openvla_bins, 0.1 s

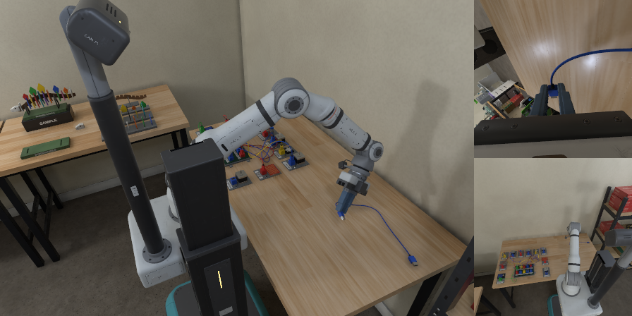R 363 176 1085, -40 91 6, 80 32 50, 16. Base. Camera 910, -7 -80 -60

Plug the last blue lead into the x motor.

116 122 134 131 109 128 0 128 128 128
